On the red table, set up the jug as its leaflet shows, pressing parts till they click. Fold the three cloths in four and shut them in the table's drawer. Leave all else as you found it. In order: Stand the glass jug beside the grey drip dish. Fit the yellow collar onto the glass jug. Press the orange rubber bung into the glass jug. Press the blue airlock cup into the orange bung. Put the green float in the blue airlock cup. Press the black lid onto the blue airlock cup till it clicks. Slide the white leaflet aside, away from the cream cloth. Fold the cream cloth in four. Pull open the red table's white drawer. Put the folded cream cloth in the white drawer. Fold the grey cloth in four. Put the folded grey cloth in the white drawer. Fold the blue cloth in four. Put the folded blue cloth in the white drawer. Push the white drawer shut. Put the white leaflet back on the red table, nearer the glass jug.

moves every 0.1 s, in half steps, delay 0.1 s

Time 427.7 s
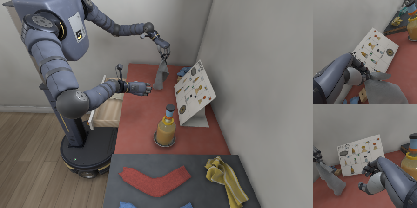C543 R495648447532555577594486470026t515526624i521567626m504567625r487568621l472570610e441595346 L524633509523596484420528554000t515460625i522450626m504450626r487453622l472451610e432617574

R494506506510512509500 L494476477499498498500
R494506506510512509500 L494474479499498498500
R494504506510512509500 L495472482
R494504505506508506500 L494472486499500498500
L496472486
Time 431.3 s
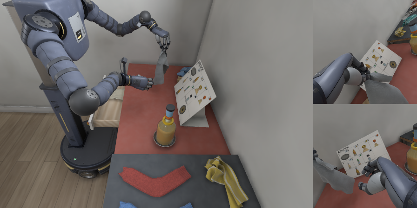C543 R498641457535544582592500461025t515527624i521567626m504567625r487567621l472570610e446598352 L521612498529594482421534551000t515460625i522450626m504450626r487453622l472451610e440614570

R513480521504498499500
R514480521505496497500
R513480521
R513478521504496499500
R513478521505496497500
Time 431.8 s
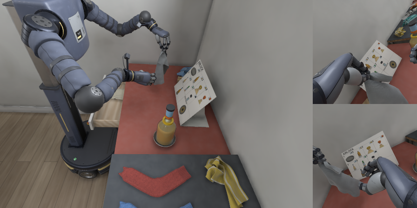C543 R501636462534541585593500463025t515527624i521567626m504567625r487567621l472570610e450597355 L521612498529594482421534551000t515460625i522450626m504450626r487453622l472451610e440614570

R513480521505498497500
R513480521504498499500
R513480521504498499500
R511480518503496497500
R511480518503496497500
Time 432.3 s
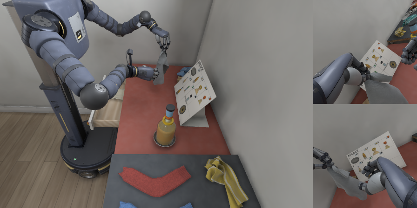C543 R505630468532536588594501466025t515527624i521567626m504567625r487567621l472570610e453596359 L521612498529594482421534551000t515460625i522450626m504450626r487453622l472451610e440614570

R511480518504498499500
R509482517504498499500
R509484517502498499500
R510484516502498499500
R510484516504498499500
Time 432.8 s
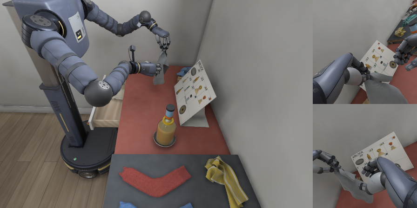C543 R508625473530533589595500468025t515527624i521567626m504567625r487567621l472570610e456595362 L521612498529594482421534551000t515460625i522450626m504450626r487453622l472451610e440614570

R509486513504498499500
R507488511502498499500
hold
R499498502
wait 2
R503504511
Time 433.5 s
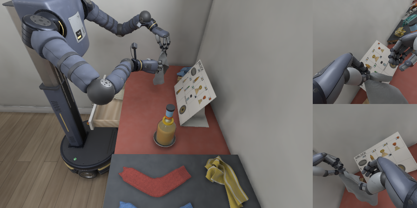C543 R509622476529531591595500470025t515527624i521567626m504567625r487567621l472570610e458595364 L521612498529594482421534551000t515460625i522450626m504450626r487453622l472451610e440614570

R506506521
R507508525
R507508525
R508508523
R506506523e514502523
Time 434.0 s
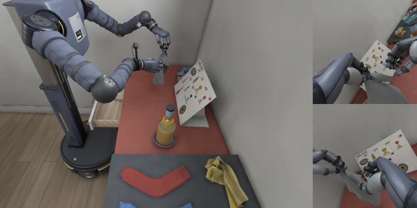C543 R511624481529531591595500470025t515527624i521567626m504567625r487567621l472570610e460597368 L521612498529594482421534551000t515460625i522450626m504450626r487453622l472451610e440614570

R506506523e514500523
R508508523
R507506519
R504504516
R504504514
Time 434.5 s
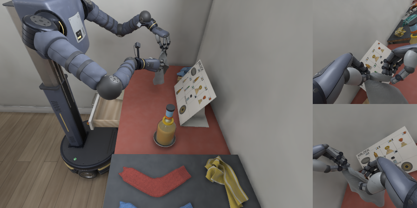C543 R513626487529531591595500470025t515527624i521567626m504567625r487567621l472570610e463598374 L521612498529594482421534551000t515460625i522450626m504450626r487453622l472451610e440614570

R504504514
R505504512
R502504513
R502504509
hold
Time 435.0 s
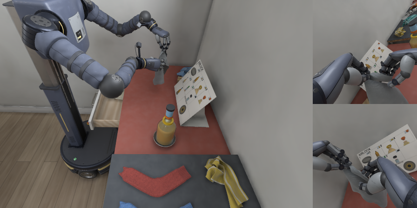C543 R514627491529531591595500470025t515527624i521567626m504567625r487567621l472570610e464599378 L521612498529594482421534551000t515460625i522450626m504450626r487453622l472451610e440614570

hold
hold
Rt500505500i500494500m500495500r500496500l500495500
hold
Rt500505500i500493500m500494500r500496500l500494500
Rt500505500i500493500m500494500r500496500l500494500
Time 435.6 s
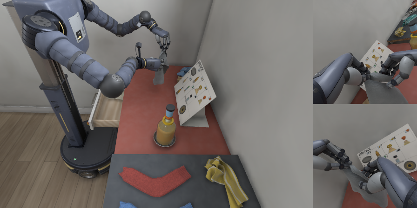C543 R514627491529531591595500470017t515530625i521563626m504563626r487564621l472566610e464599379 L521612498529594482421534551000t515460625i522450626m504450626r487453622l472451610e440614570

Rt500504500i500493500m500494500r500496500l500494500
Rt500505500i500493500m500494500r500496500l500494500
Rt500505500i500493499m500494500r500496500l500494500
Rt500505500i500493499m500494500r500496500l500494500
Rt500505500i500494499m500494500r500496500l500494499
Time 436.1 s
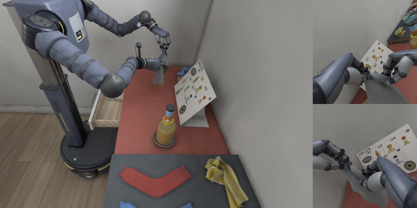C543 R514627491529531591595500470001t515537625i521553626m504554626r487558621l472557610e464599379 L521612498529594482421534551000t515460625i522450626m504450626r487453622l472451610e440614570

Rt499506500m500494500r500495500l501494499
Rt500508499m500495499r500495500
Rt500508497i499496498m500497498r500493500
Rt501514495i499492497m501496498
Rt501519493i498489496m501495497
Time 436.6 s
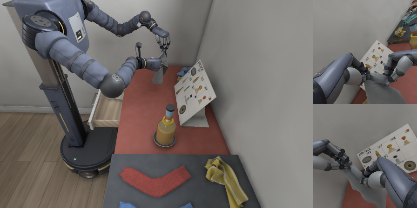C543 R514627491529531591595500470000t515538626i522550626m503548626r487550622l473549609e464599379 L521612498529594482421534551000t515460625i522450626m504450626r487453622l472451610e440614570

Rt502521493
hold
hold
hold
Rt502519493
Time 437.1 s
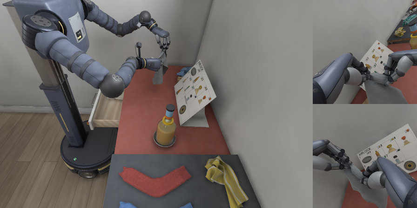C543 R514627491529531591595500470000t515539625i520550625m504548626r487547621l473549609e464599379 L521612498529594482421534551000t515460625i522450626m504450626r487453622l472451610e440614570

hold
hold
hold
hold
hold
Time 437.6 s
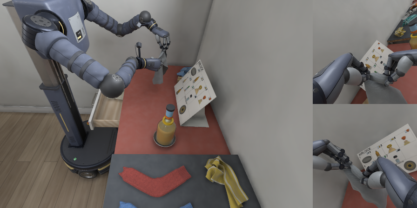C543 R514627491529531591595500470000t515539625i520550625m504548626r487547621l473549609e464599379 L521612498529594482421534551000t515460625i522450626m504450626r487453622l472451610e440614570

hold
R501498496502494499500 L500500500498498501500
R502498492506490500500 L500502500493496504500
R503498490509488498500 L500504500491496503500
R502498492511486499500 L498504501491496503500
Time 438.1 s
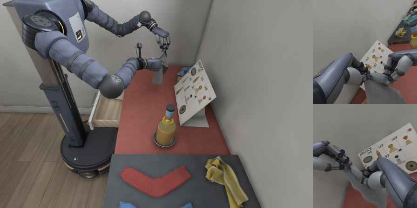C543 R514627490526529592596501473000t515539625i520550625m504548626r487547621l473549609e463599377 L521612498528594480420534549000t515460625i522450626m504450626r487453622l472451610e440615569

R503498490511484499500 L498502501491496503500
R503498490511484499500 L499502502490496505500
R503500490511484499500 L499504502490496505500
R505498491513484500500 L498504499491494503500
R505498491513484500500 L498504499491494503500
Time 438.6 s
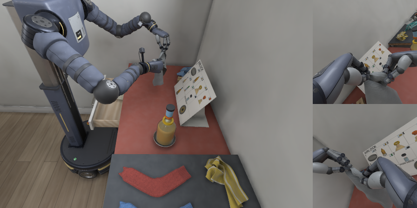C543 R515626488512519597599502487000t515539625i520550626m504548626r487547621l473549609e459602372 L521613498525593472417535543000t515460625i522450626m504450626r487453622l472451610e438617569

R503498490513484500500 L498504501490494505500
R503498490511482499500 L499504502490494505500
R505496491511482499500 L500504500490496505500
R505494491509484498500 L498504499488496505500
R503496490507484498500 L498504501488494505500
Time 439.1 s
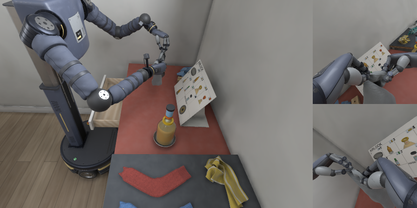C543 R515625486496509600600502504000t514540625i520550626m504548626r487547621l473549609e451613371 L520614498523591465413535535000t515460625i522450626m504450626r487453622l472451610e436619569

R505496489505484497500 L498502501488494505500
R503494489502486499500 L498502499488494505500
R503492489499486498500 L498504499488494507500
R505490491497486497500 L498504499488494507500
R505488491493486496500 L497504497488494505500
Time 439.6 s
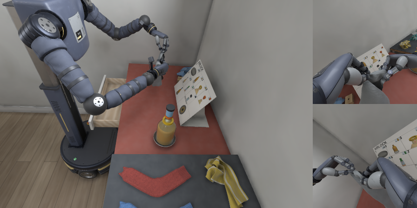C543 R516624483482506598598500518000t514540625i520551626m504548626r487547621l473549609e446621374 L520615498520587456410534526000t515460625i522450626m504450626r487453622l472451610e433622568

R503488490487488496500 L497502497488494505500
R503486490483488495500 L497500497488494505500
R503484490481488494500 L497502497488494507500
R503484490479490494500 L497502497488494507500
R502484492475492492500 L497502497488494505500
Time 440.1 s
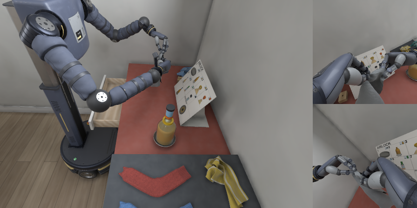C543 R516621481471519594595499530000t514540625i520551626m504548626r487547621l473549609e452611370 L519615496518583447407532517000t515460625i522450626m504450626r487453622l472451610e430624566

R502482492474492490500 L497502497488494505500
R502482492472492489500 L495502494488494507500
R500482492470492489500 L495500494488494507500
R502482492468492488500 L497500495488494505500
R502482494468494488500 L497502495488494505500
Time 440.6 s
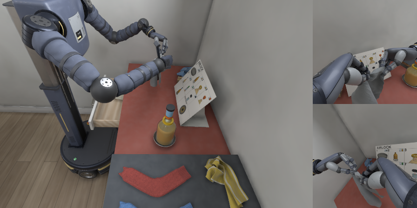C543 R517617478467544584593499537000t514541625i520551626m504548625r487547621l473549609e461593366 L518616495517577438404528508000t515460625i522450626m504450626r487453622l472451610e428627564

R499480496466494488500 L495502494488494507500
R499482496467492486500 L496500493488494507500
R502482494467492486500 L496500493490494505500
R501484496469494486500 L498502493490494505500
R501484498469494484500 L498500493488494505500
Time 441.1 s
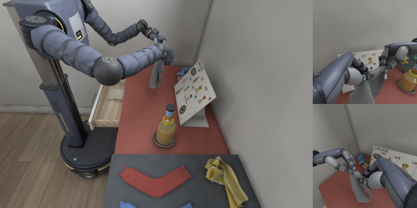C543 R517614476470571564590500543000t514541625i520551626m504548625r487547621l473549609e466574367 L517616493517571431403523500000t515460625i522450626m504450626r487453622l472451610e426630561

R499484498471492485500 L496500493488494505500
R499484496474492484500 L496500493490494505500
R499486498474492484500 L496502493491496503500
R501486498476492484500 L497502491491496503500
R501488498476492484500 L498502493490494505500
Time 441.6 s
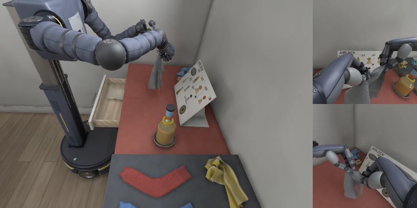C543 R517611474478589541587499549000t514541625i520551626m504548625r487547621l473549609e469561372 L516616491518564425402518493000t515460625i522450626m504450626r487453622l472451610e424633558

R499488498477492485500 L498500493490494505500
R499488498479492485500 L496500493491496503500
R498490499479490485500 L497500491493496504500
R498490499479490485500 L498502491493496504500
R499490498481490486500 L498502491491496503500
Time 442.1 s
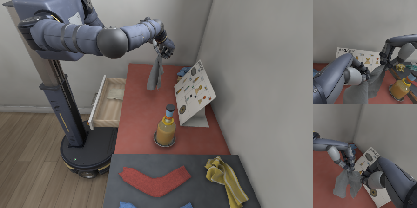C543 R518608473489597520583498556000t514541625i520551626m504548625r487547621l473549609e470554376 L516616488519558421402513487000t515460625i522450626m504450626r487453622l472451610e422636554

R498490499483490487500 L498502493491496503500
R498492499483492487500 L498500493493496504500
R499492498483492487500 L498500493493496504500
R499492498483490487500 L496502493493496504500
R500494500485490487500 L497502491493496504500
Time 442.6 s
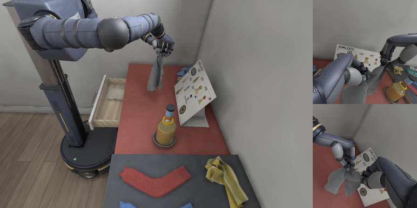C543 R518606472501600503578497563000t514541625i520551626m504548625r487547621l473549609e470548380 L515616486520552417402508482000t515460625i522450626m504450626r487453622l472451610e421638551

R500494500485492487500e500478515 L498500491493496504500
R498494499485492487500 L498500493493496504500
R498492499485492487500 L498500493493496504500
R498494499485492489500 L498502493493496502500
R499494498485494489500 L498502493493496502500
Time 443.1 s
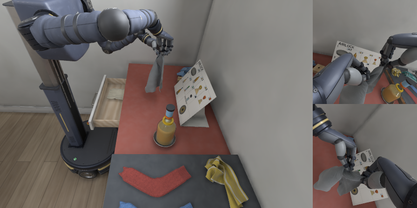C543 R518604471514598489572498570000t514541625i520551626m504548625r487547621l473549609e470543383 L515616484521547414403503478000t515460625i522450626m504450626r487453622l472451610e419640547

R498496499486494490500 L497500495493496502500
R498494499488494490500 L499500496493498502500
R500496500492496493500
R500498500
hold
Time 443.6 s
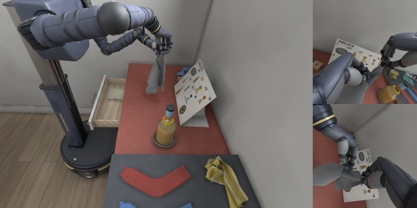C543 R518603471523595479568500574000t514541625i520551626m504548625r487547621l473549609e470540386 L515616482522542412403500475000t515460625i522450626m504450626r487453622l472451610e418641544

hold
Lt501484494i498510496m500504497
Lt501493497i499502499m500497499r500493501l499494500
L499500502t500507499i499488501m500487500r500485501l499483501
L499500504t500515500i499487500m500487500r500483501l500481500
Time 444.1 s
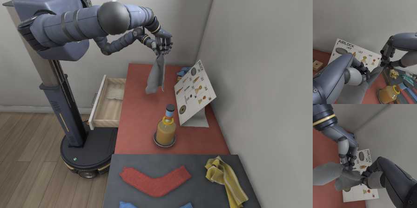C543 R518603471523595479568500574000t514541625i520551626m504548625r487547621l473549609e470540386 L515616482522542412403500475000t515460625i522449626m504449625r487451622l472449610e418641544

Lt500517500i499483499m500485500r501489499l501488499
L499500502t500510500i499489499r500491499l501493499
Li500495500m500495500
L499500502i500499500m500499500
Lr500499500
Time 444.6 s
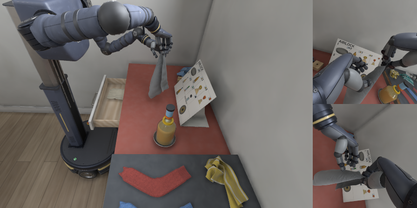C543 R519603471523595479568500574000t514541625i520551626m504548625r487547621l473549609e470540386 L515616483522542412403500475030t515475624i521431625m504431625r487432621l472430609e417641545

hold
hold
L497498510
L494498519
L492500525
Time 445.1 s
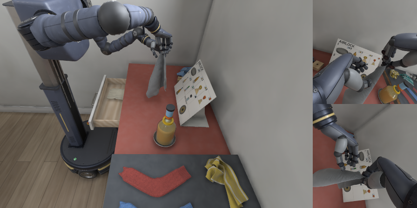C543 R519603470523595479568500574000t514541625i520551626m504548625r487547621l473549609e470540386 L514616484522542412403500475030t515476624i521431625m504431625r487431622l472429609e417641546

L494500527
L493502529
L493504529
L491506529
L491510529
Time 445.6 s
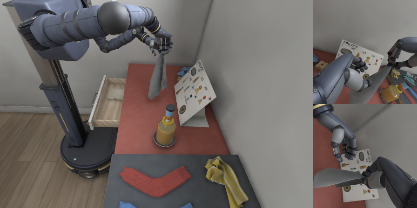C543 R519603471523595479568500574000t514541625i520551626m504548625r487547621l473549609e470540386 L513616491522542412403500475030t515476624i521431625m504431625r487431622l472429609e414640551

L493516531498498499500
L493520529496498501500
L494526527494498500500
L494530525494498498500
L493534523494496498500
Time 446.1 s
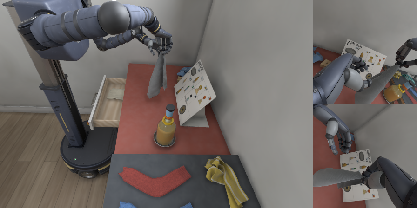C543 R518603471523595479568500574000t514541625i520551626m504548625r487547621l473549609e470540386 L511621499524540411403500474030t515476624i521431625m504431625r487431622l472429609e406639556

L494536521494496498500
L495540517492496498500
L497540516492496498500
L498540512492496498500
L498540508492496498500
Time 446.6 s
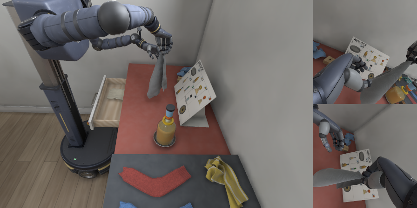C543 R518603471523595479568500574000t514541625i520551626m504548625r487547621l473549609e470540386 L509631505527534410404500471030t515476624i521431625m504431625r487431622l472429609e398640557

L499540502492496498500
L500540500494498498500
L501538498494498498500
L501536496494496498500
L502532494494496498500
